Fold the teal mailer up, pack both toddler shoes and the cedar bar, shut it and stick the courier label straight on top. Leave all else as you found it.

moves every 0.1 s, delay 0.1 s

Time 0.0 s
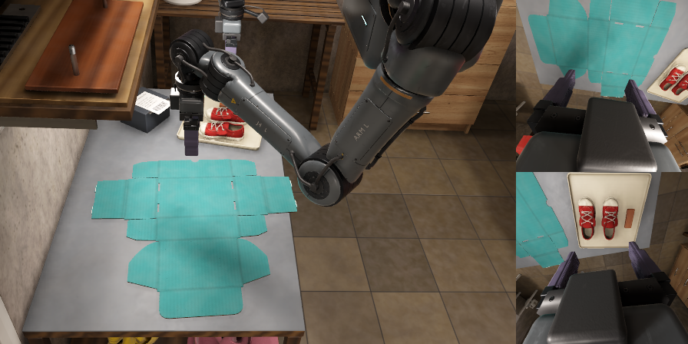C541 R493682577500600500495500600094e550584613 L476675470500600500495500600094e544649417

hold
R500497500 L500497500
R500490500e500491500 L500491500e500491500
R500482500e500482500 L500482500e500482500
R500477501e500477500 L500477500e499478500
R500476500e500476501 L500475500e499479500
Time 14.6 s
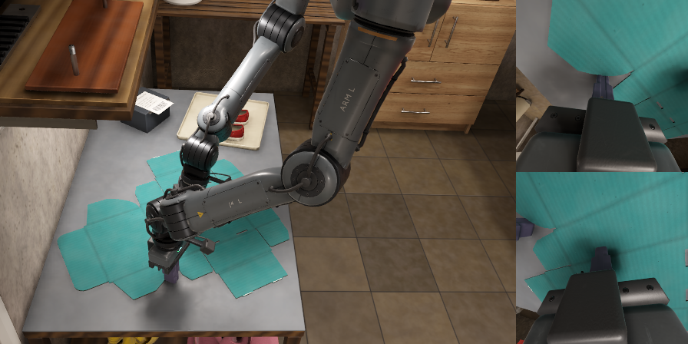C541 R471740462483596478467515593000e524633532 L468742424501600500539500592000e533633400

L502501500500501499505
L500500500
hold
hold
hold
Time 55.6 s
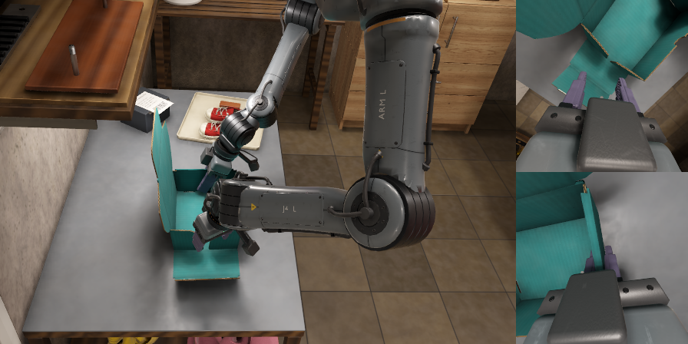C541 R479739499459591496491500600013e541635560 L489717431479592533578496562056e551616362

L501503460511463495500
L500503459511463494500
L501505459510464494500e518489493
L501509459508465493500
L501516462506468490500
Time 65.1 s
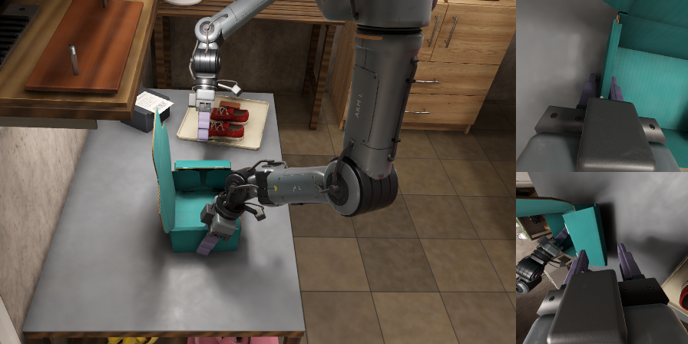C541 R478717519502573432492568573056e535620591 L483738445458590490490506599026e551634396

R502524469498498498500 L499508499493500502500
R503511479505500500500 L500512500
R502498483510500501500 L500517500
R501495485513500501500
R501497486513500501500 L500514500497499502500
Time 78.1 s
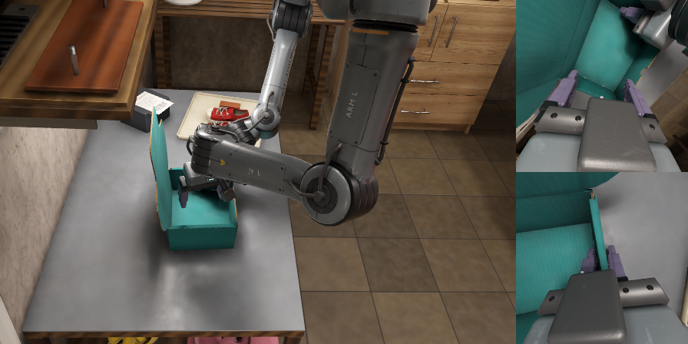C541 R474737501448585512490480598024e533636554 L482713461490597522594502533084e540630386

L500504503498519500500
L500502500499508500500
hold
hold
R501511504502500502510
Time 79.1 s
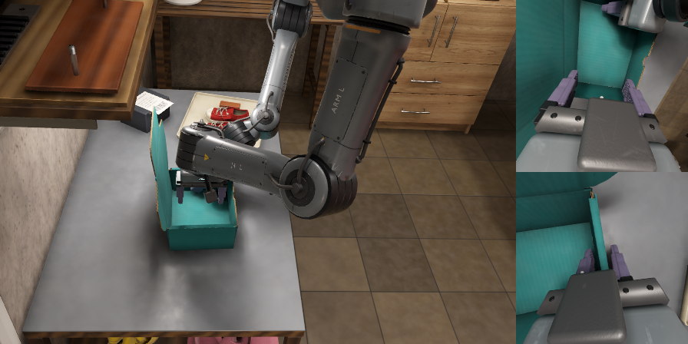C541 R474738502449585512490480597031e533636554 L481714463496598522600502510084e532630388

hold
R500510503
hold
R500511503
hold
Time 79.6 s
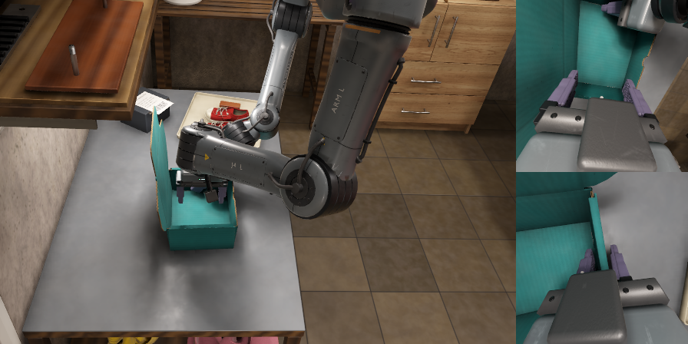C541 R474738502449585513490479597032e532636554 L481714463496598522600502510084e532630388

R500511503
hold
hold
hold
hold
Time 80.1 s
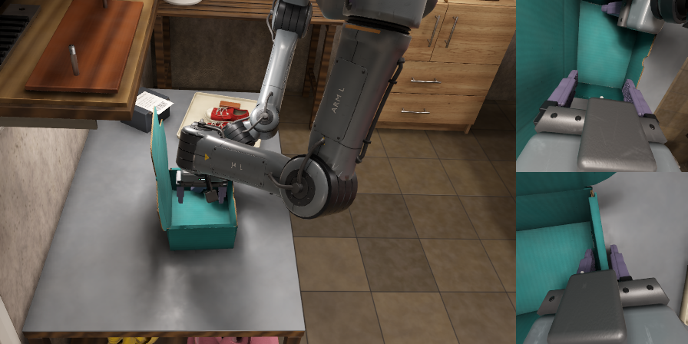C541 R474738502450585513490479597032e532636554 L481714463496598522600502510084e532630388

hold
hold
hold
hold
hold
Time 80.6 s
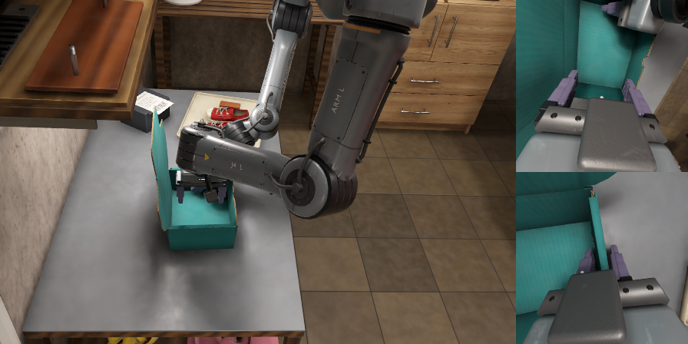C541 R474738502450585513490479597032e532636554 L481714463496598522600502510084e532630388

R498509503501500507500
R497507503501500510500
R497507503501500511500
R497508503500500511500
hold
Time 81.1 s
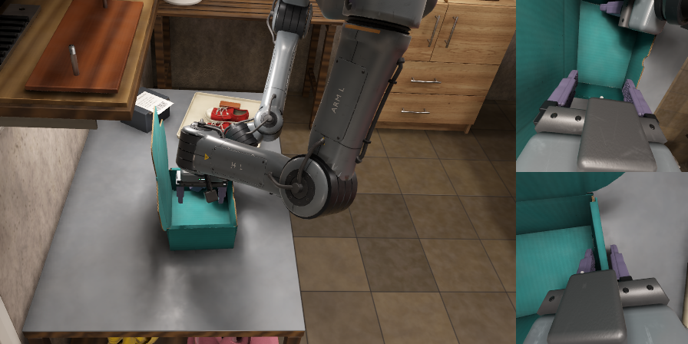C541 R473737501443581512491479597032e533636553 L481714463496598522600502510084e532630388

R499512504501501506500
hold
hold
R500513504
hold
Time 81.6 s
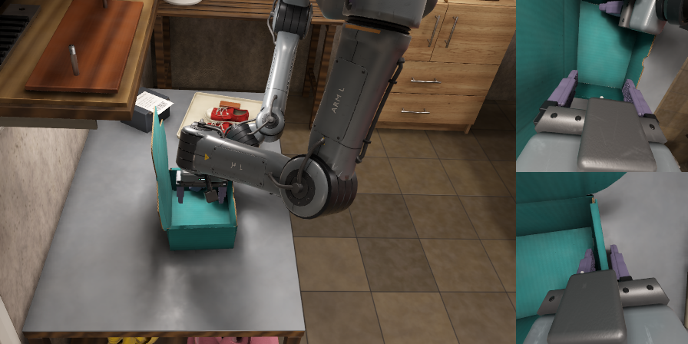C541 R473737501442580512491479597032e533636553 L481714463496598522600502510084e532630388

hold
R500512503501501506487
Re497502487
hold
hold
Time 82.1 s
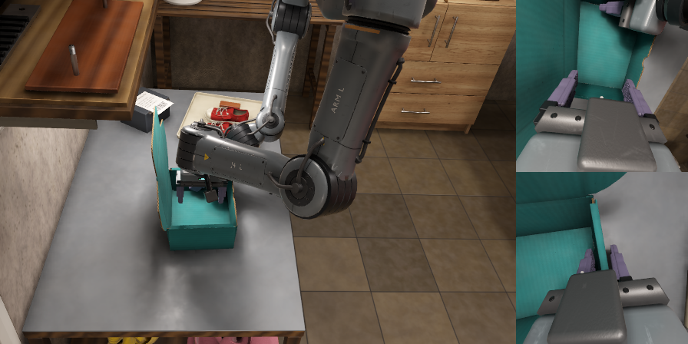C541 R473737501442580512491479597032e532636553 L481714463496598522600502510084e532630388

hold
R500513504
hold
R500513504502500506494
hold
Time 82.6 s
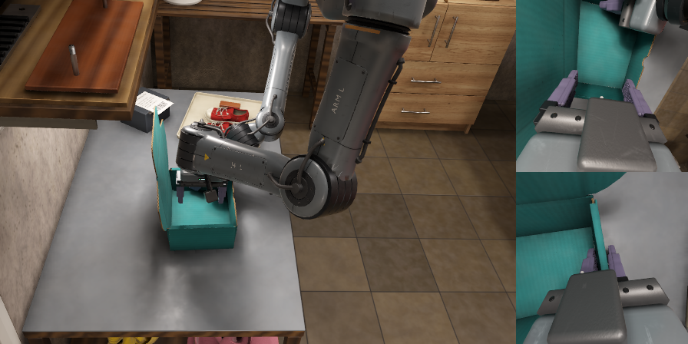C541 R473737501442580511491480598024e532636553 L481714463496598522600502510084e532630388

hold
hold
hold
hold
hold
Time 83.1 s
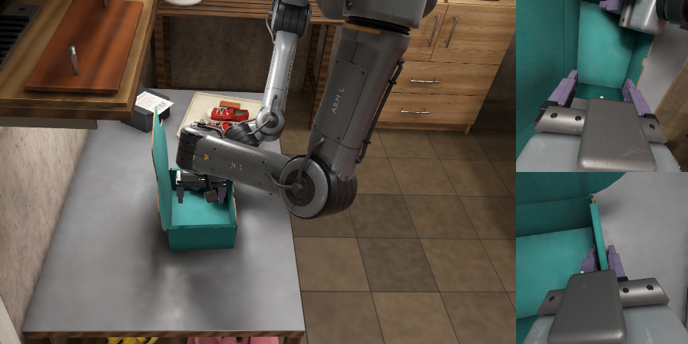C541 R473737501442580511491480598024e532636553 L481714463496598522600502510084e532630388

hold
hold
R500513504502500506510
R500513504502500506509
hold
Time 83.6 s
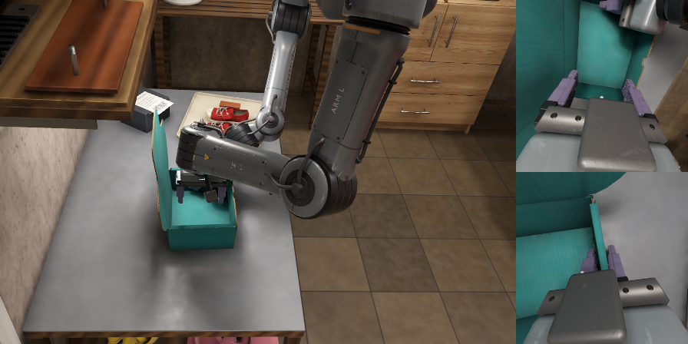C541 R473737501442580511491480598024e532636553 L481714463496598522600502510084e532630388

hold
hold
hold
hold
hold
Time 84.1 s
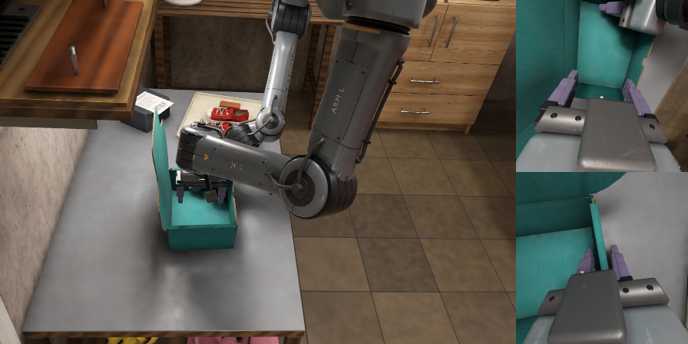C541 R473737501442580512491479597033e532636553 L481714463496598522600502510084e532630388

R500512503
R500510504
R500508503
R500505503
R500503502
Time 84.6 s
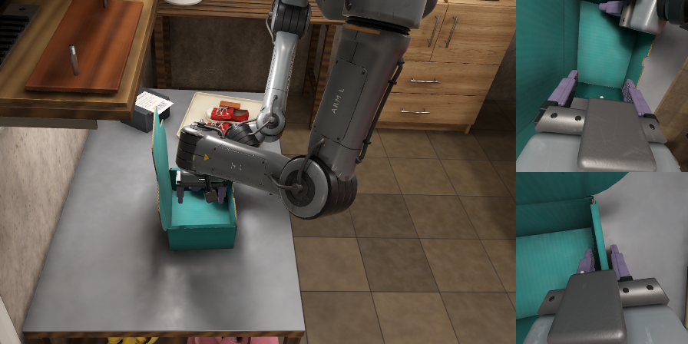C541 R473736501441580512491479597033e532636553 L481714463496598522600502510084e532630388

R500500502
R501499502
R501497502
R501498501
R501499501500500501500
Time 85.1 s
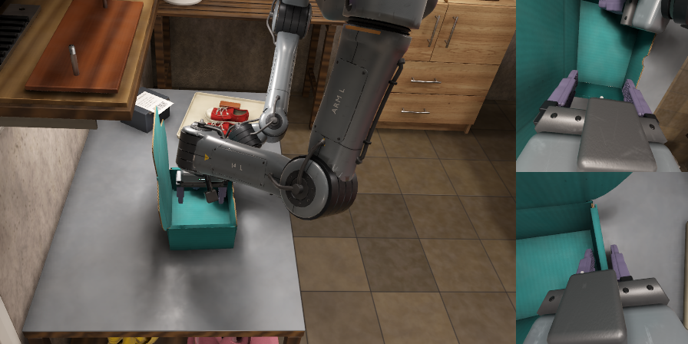C541 R473734502438578513492478597033e532636553 L482714463496598522600502510084e532630388

hold
R500501500
hold
L500500498500494500460
L501498495501482500460
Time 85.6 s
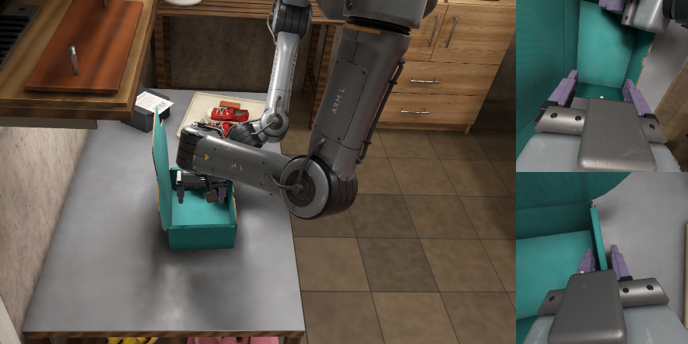C541 R473734502438577512492478597033e532636553 L481714463495598521599502511084e532630388

L502496492503471500460
L502495490504464500500
L501496489503461502460
L500497488502461504469e525496488
L499500489500464506500e510494486
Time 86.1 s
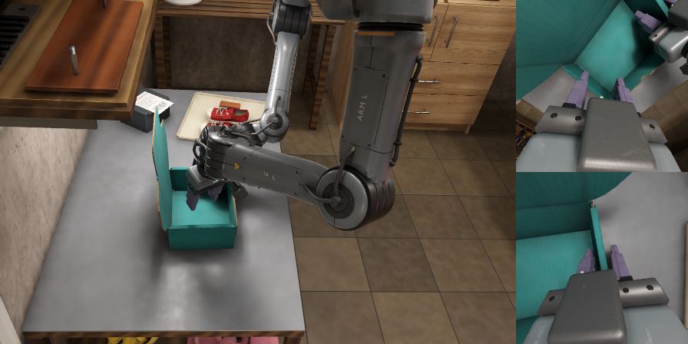C541 R473734502438577512492478597033e532636553 L482711458481596519575502566044e546630384

L497504489498468509500e495494489
L497507489496471511500e485497496
L498508488495472511500
L498508488494473512500
L497509489494474513500
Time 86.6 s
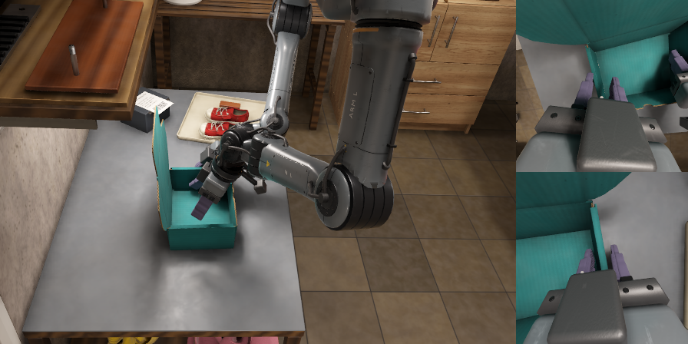C541 R473734502438577512492478597033e532636553 L482714451460591496524515596032e544628381

L496513490494476514500
L495519492495481515500
L494527495497491514500e497509534
L495532497498498511500e503507527
L497533497
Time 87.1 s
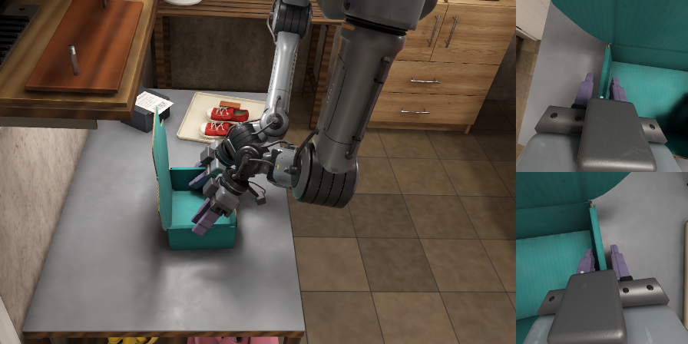C541 R473734502438577513492478597033e532636553 L480725447443578473487524596032e536633398

L500529499
L501520499
L500512499
L500511498
L500512498
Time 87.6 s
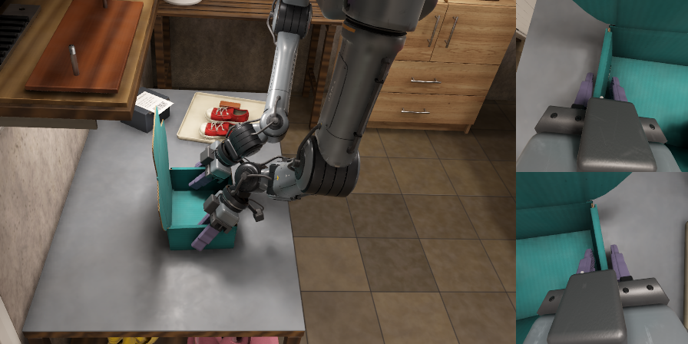C541 R473735502438577512492478597033e532636553 L480735446442577473486524596032e538635406

L499513498
L499514498
L498514498
L500499502500500501500
hold
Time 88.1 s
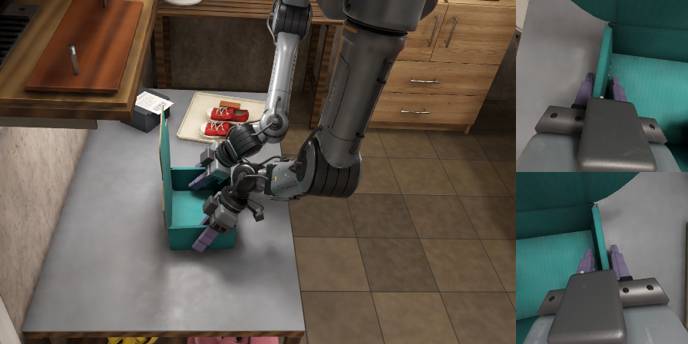C541 R473735501438577512492478597033e532636553 L480737447446580474488523597033e539635406

hold
hold
L500501499
L500500499
hold
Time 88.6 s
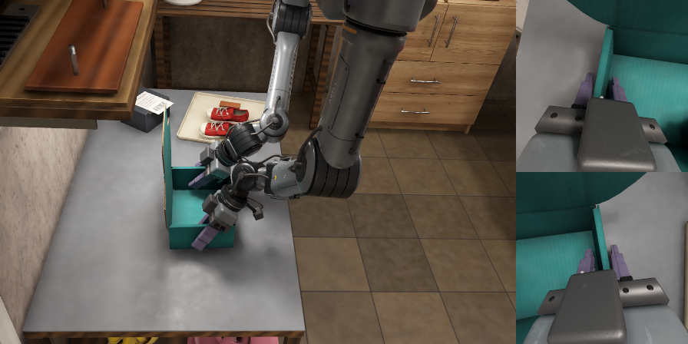C541 R473734502438577512492478597033e532636553 L480736447445579474487523597032e539635405

R501502500499500500537 L500500499
R501506500497500500500
R502510500495500500500
R502512500496500501500
R502513502
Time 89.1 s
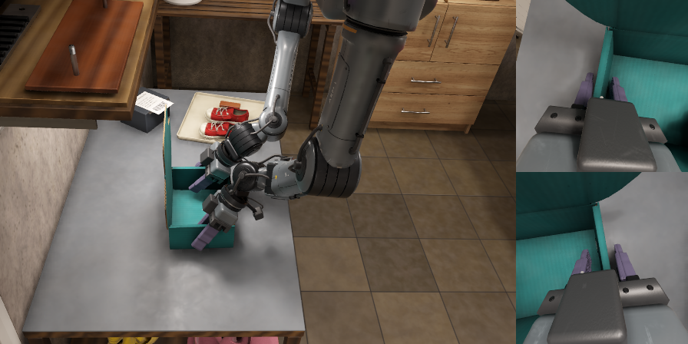C541 R473736501439578509492483598052e533636554 L480736447444579474487523596032e539635405

R502514503
R501515503
R501514503
R500512503
R500505503
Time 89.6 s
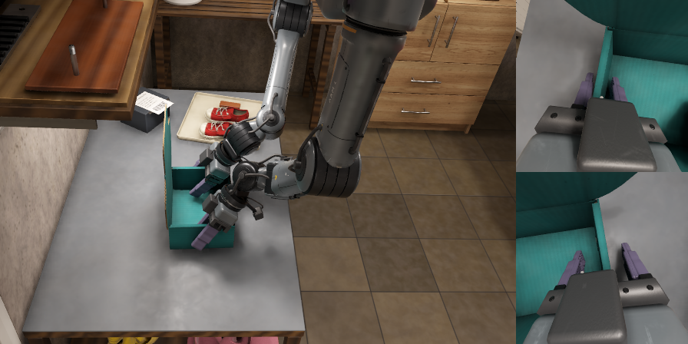C541 R473737501441581508492484598070e533635555 L480736447444579474487523597033e539635405

R500497503
R500483503
R500470502
R499463500e498494517
R501462503500501501500e497493520
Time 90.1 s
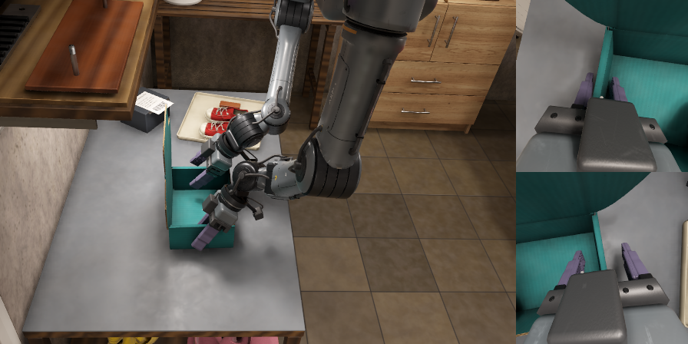C541 R474727502438578508492484598070e534635559 L480736447444579474487523596033e539635405

R507464518498503497500e502489532
R516470535496506492500e509483546
R525482554494509488500e517473559
R530493563492511485500e524463565
R530496564492510485500
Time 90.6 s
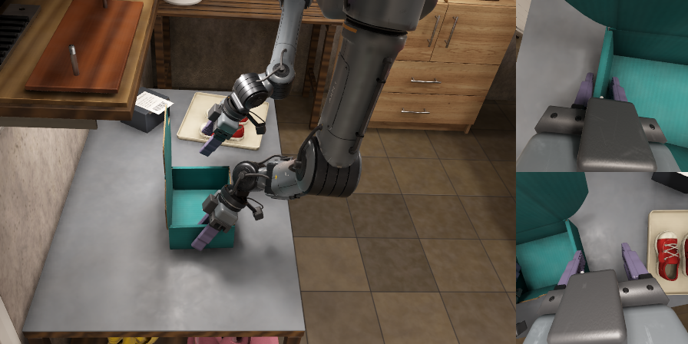C541 R481712519451587508501491600070e536627580 L480736447444578474487523596032e539635406

R529497560493509486500
R529501560494508488500
R528507561495507490500
R525511553497504493500
R519512540
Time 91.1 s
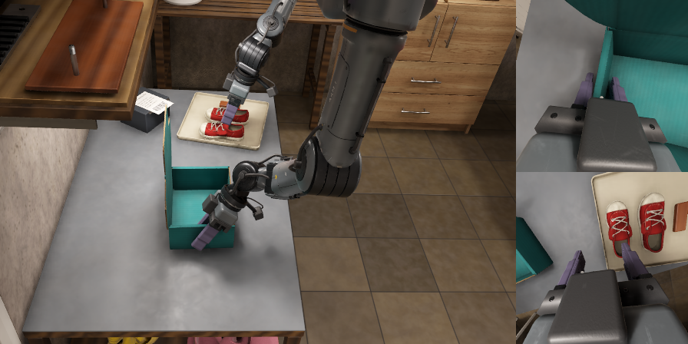C541 R496713554473596505516500599070e548603607 L480736447444579474487523596033e539635406

R510509523
R504504509
hold
hold
hold
